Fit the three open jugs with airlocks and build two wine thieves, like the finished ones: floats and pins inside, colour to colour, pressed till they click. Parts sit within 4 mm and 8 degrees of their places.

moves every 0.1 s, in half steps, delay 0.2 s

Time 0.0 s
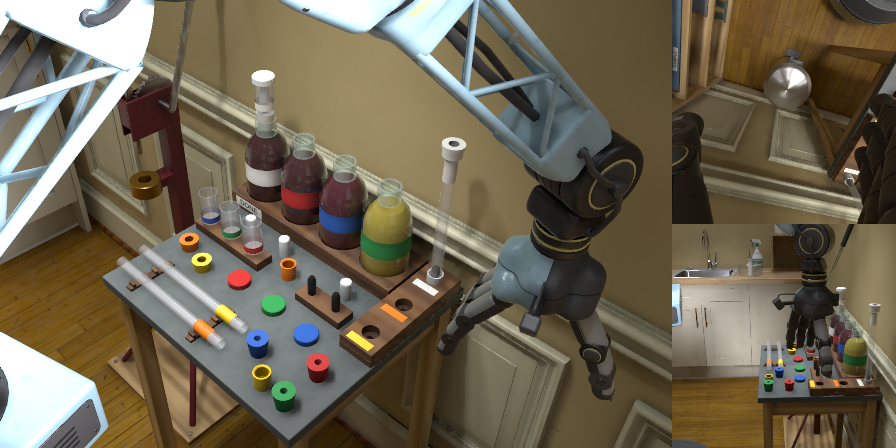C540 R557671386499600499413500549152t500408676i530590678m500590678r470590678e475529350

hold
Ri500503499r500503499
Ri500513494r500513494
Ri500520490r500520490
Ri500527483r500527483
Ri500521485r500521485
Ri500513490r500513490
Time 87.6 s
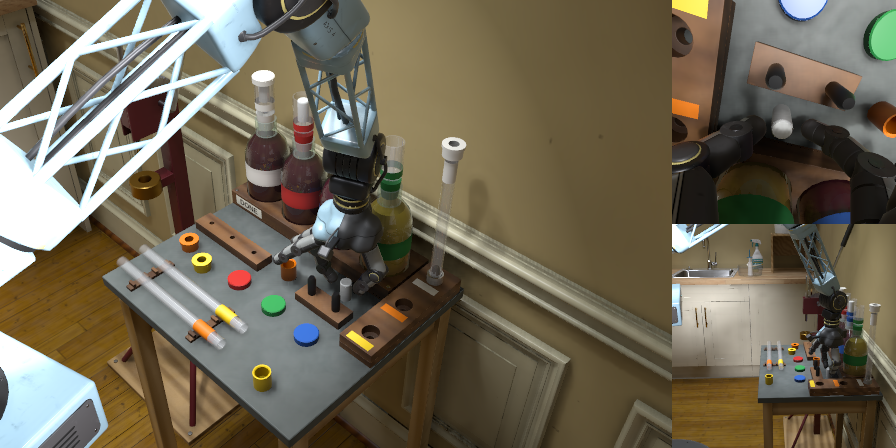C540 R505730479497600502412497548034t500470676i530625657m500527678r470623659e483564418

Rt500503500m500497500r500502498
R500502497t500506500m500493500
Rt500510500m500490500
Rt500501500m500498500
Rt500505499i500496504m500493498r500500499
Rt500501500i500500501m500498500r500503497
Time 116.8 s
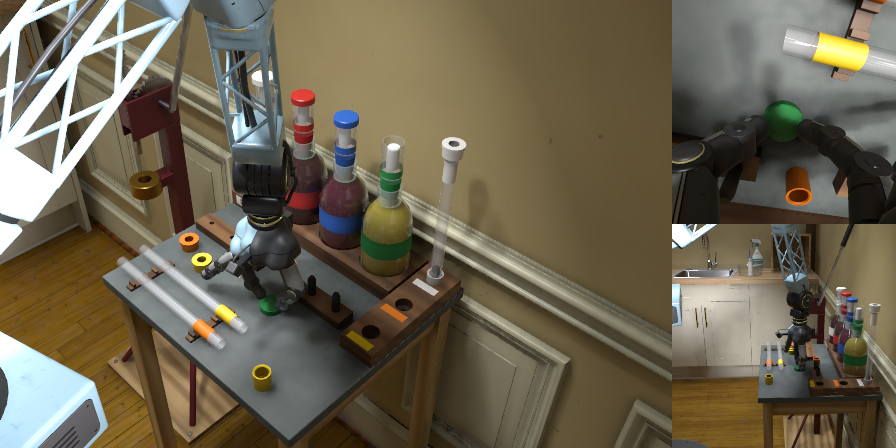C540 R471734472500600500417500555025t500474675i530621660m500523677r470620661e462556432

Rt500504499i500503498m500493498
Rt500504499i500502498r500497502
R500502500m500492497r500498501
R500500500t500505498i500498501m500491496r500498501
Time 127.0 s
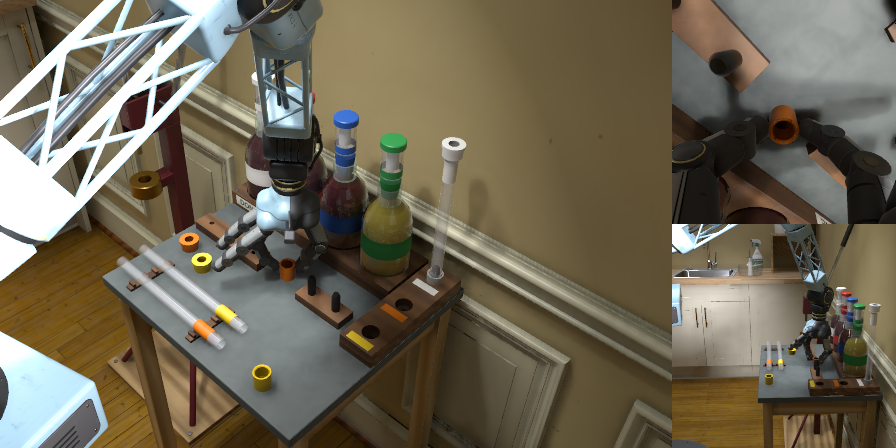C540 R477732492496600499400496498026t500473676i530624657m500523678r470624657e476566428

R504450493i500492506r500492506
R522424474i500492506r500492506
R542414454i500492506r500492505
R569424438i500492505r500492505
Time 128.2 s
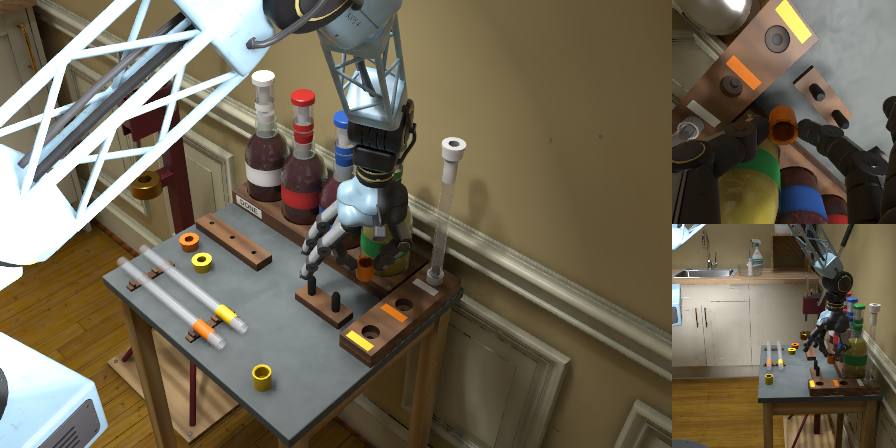C540 R519712469495600500400495498024t500474675i530600674m500522677r470598674e493559396

R530544498
R507526501
hold
hold
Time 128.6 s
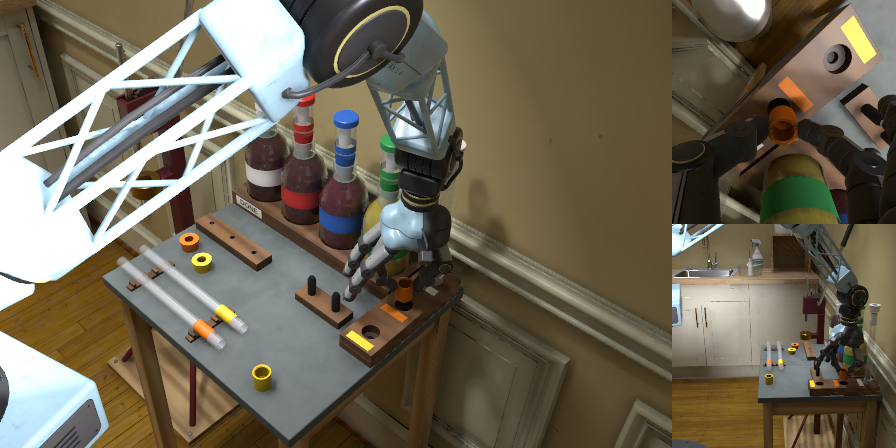C540 R531721467495600500400495498024t500474675i530596676m500522677r470595676e498567396

R497500500
hold
hold
hold
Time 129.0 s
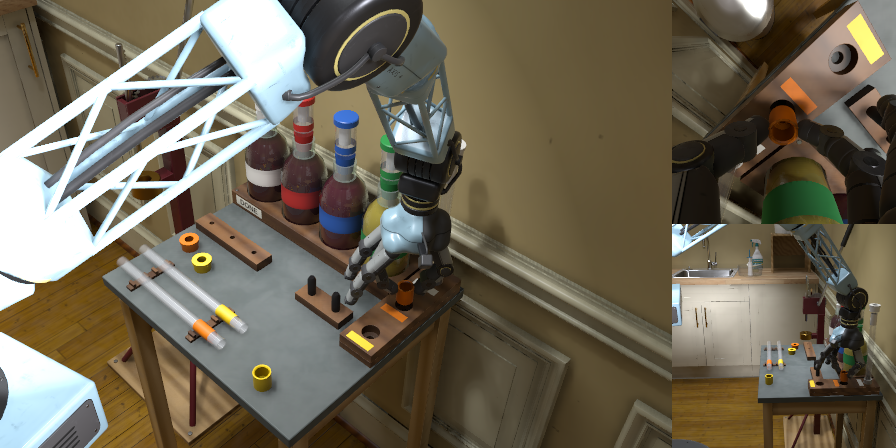C540 R530722467496600500400496498024t500474675i530596676m500522677r470595676e498567397

R499500501
hold
hold
hold
hold
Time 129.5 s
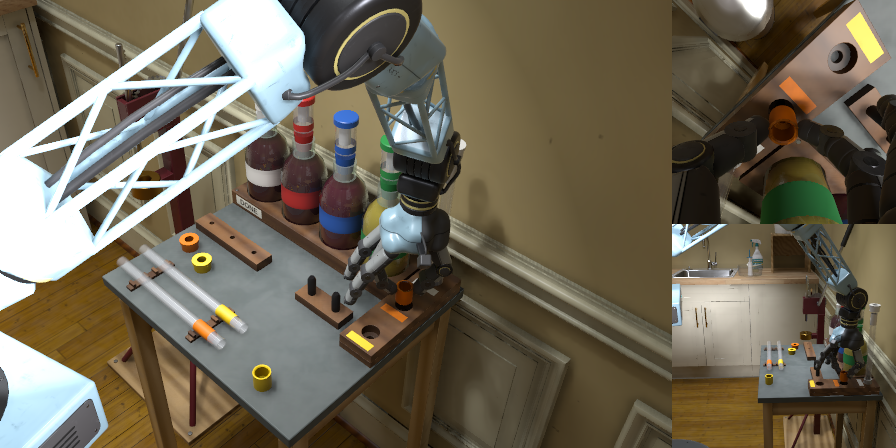C540 R530722467496600500400496498024t500474675i530596676m500522677r470595676e498567397

R500504497
R501510496
R501512496
R501512499
R500510500
R500510500
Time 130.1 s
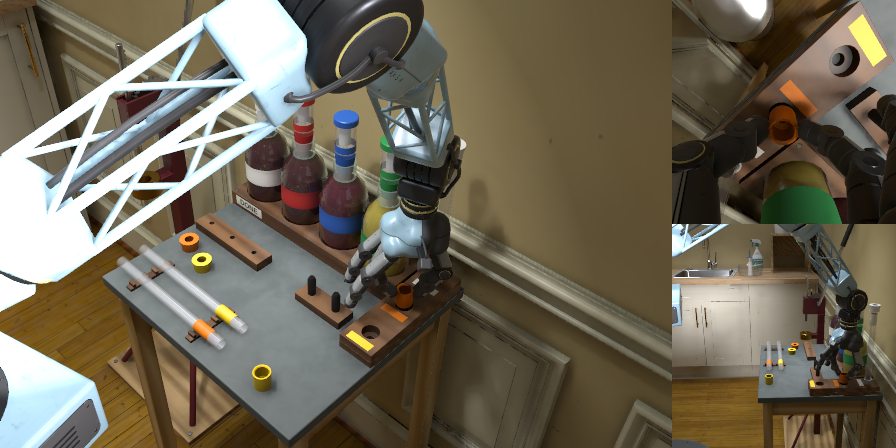C540 R530724467496600500400496498024t500474675i530596676m500522677r470595676e499568397

R500510500
R500512500
R500512500
R500512500
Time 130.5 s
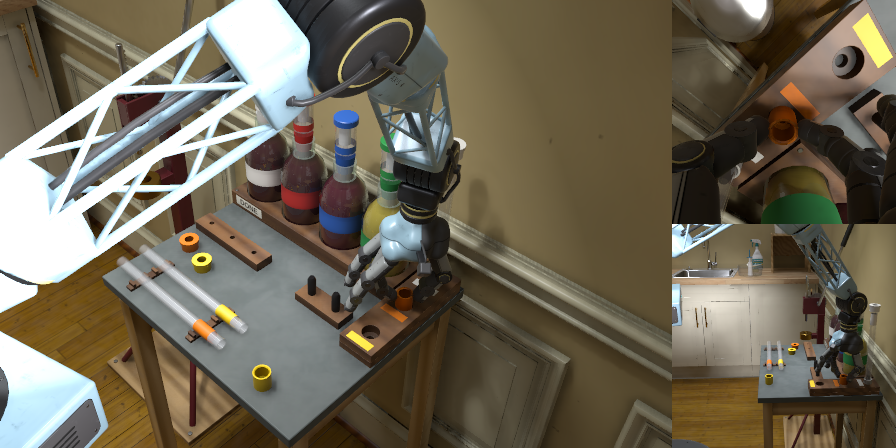C540 R530726467496600500400496498024t500474675i530596676m500522677r470595676e499570398

R500508500
hold
hold
hold
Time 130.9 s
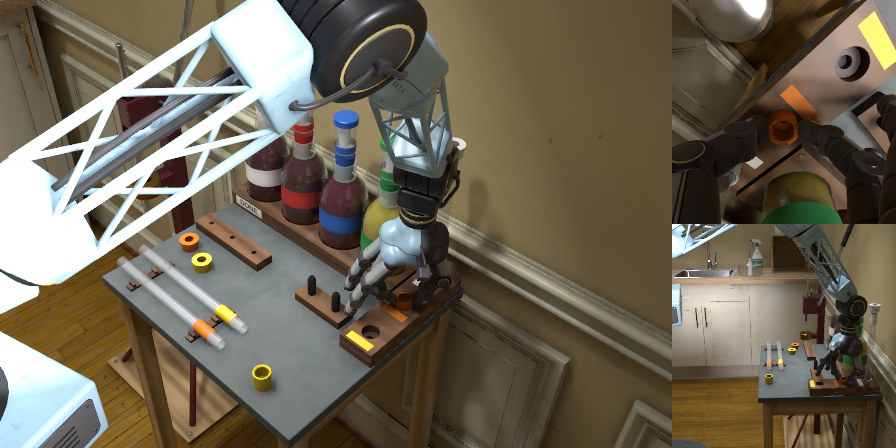C540 R530728467496600500400496498024t500475675i530596676m500522677r470595676e500571398

hold
R500498500t500508498i500499500m500487496
Rt500501500i500499500m500498500
R500498500t500499500i500501500m500501500
Ri500501500
Rt500499499m500500499
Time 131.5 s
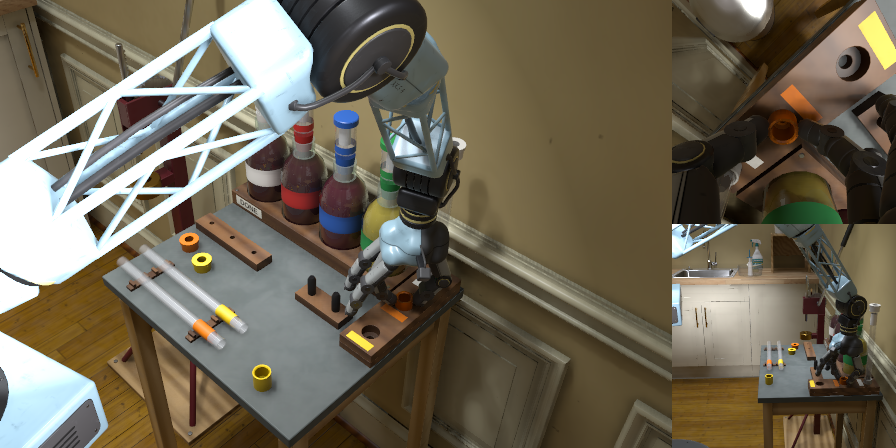C540 R530728467496600500400496498027t500473676i530596676m500523678r470595676e500571398

R500496500t500499500m500500499
R500480500t500496500m500503500
R497464497t500492500i500513493m500508500r500513493
R484460490t500493500i500520488r500520489
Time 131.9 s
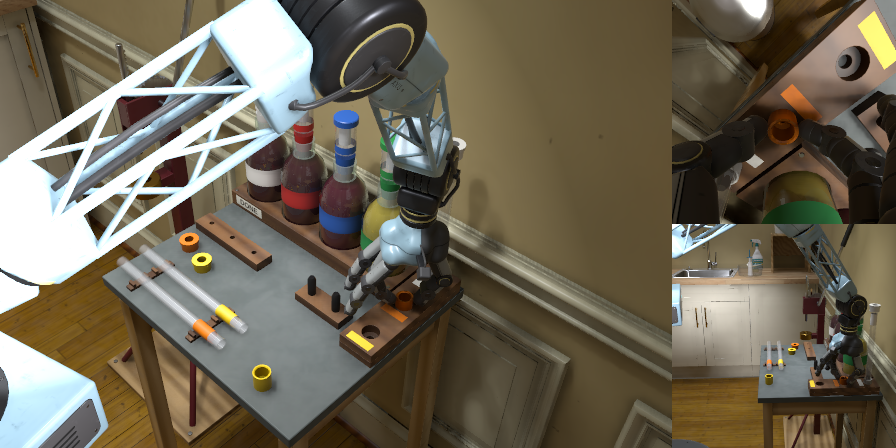C540 R530726467496600500400496498030t500472675i530596676m500525677r470595676e499570398

R466466478t500497500i500520487r500520488
R436474460i500513491r500516489
R412480442i500510492r500511492
R395488430r500507494
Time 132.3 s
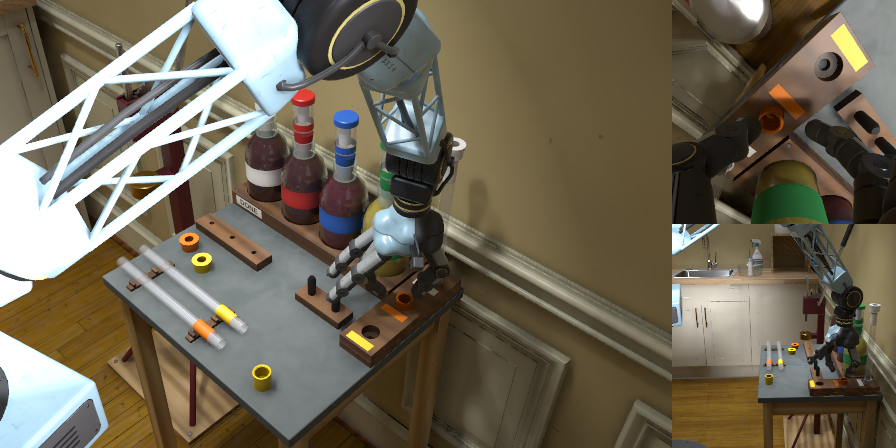C540 R524719462496600500400496498043t500466675i530618663m500532678r470617663e495561395

R390496429i500504497r500503497
R388500429r500502498
R389504428m500500501r500503497
R388506429
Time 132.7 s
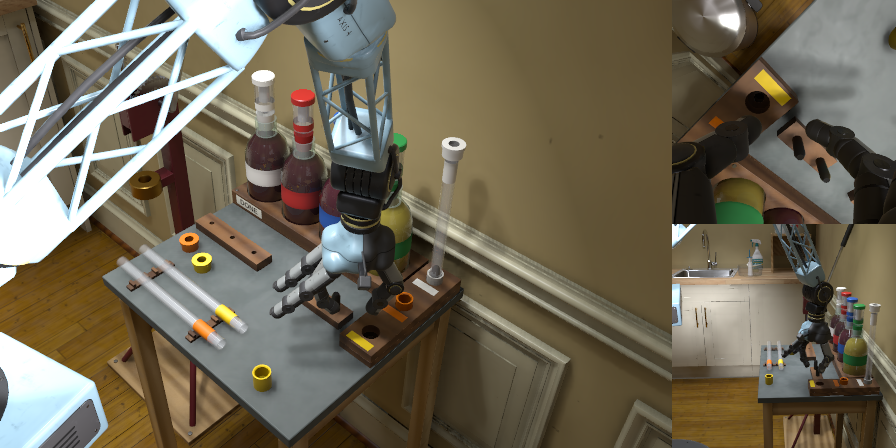C540 R501718448497600500400497498043t500466675i530623658m500532678r470621660e485548393

R390510429r500505496
R400516436i500502498r500503497
R415522444r500504497
R442526462
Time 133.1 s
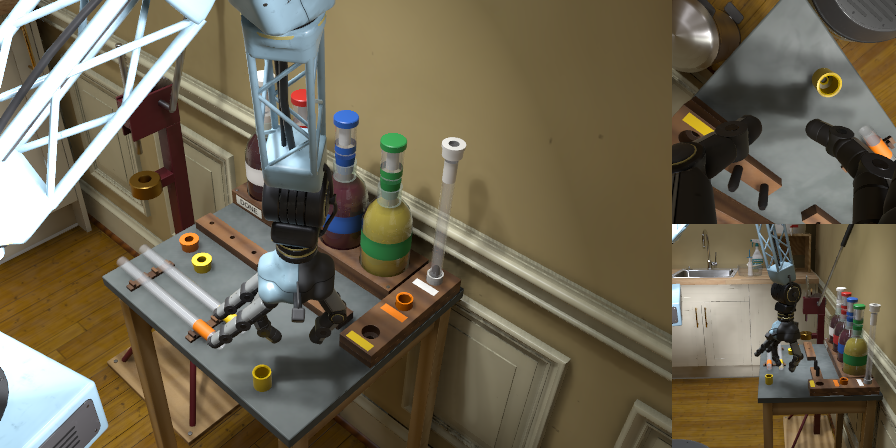C540 R479720433497600501400497498043t500466675i530623658m500532678r470623658e474540399

R467526479
R486518492
hold
R500500500
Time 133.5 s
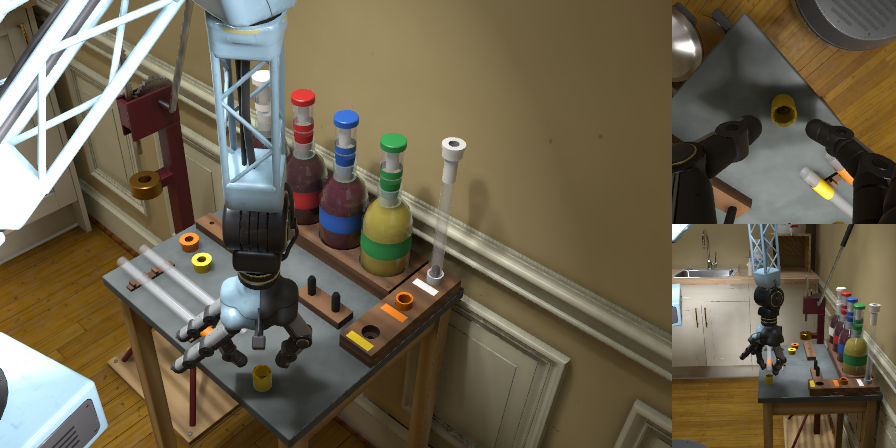C540 R470724428496600500400496498043t500466675i530623659m500532678r470624658e469541408

hold
hold
hold
R500506500
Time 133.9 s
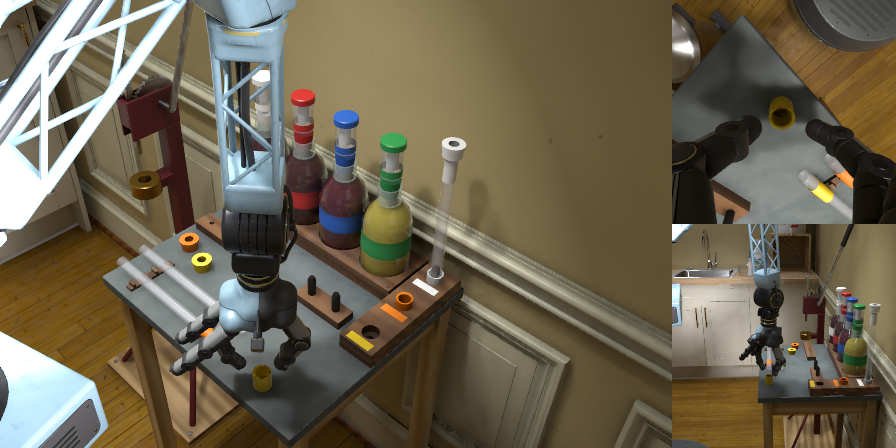C540 R470725428496600500400496498043t500466675i530623659m500532678r470624658e469541408

R500512500
R500522500
R499528499
R499528499
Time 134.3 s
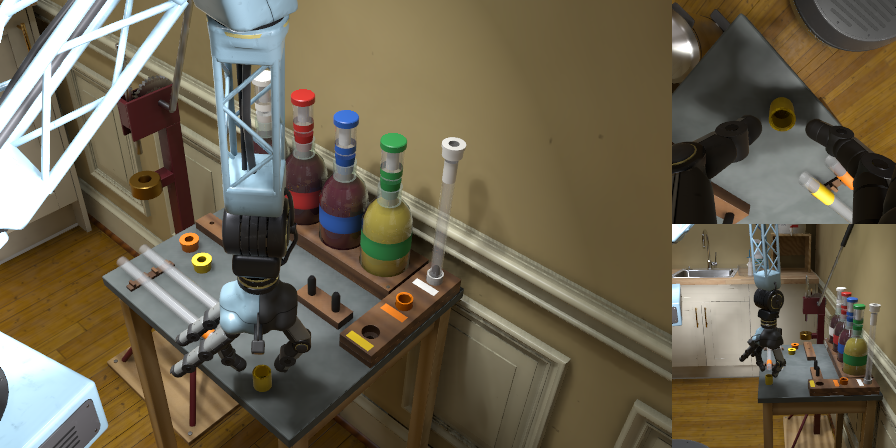C540 R470727428496600500400496498043t500466675i530623659m500532678r470624658e469543411

R500522500
R500512500
hold
hold
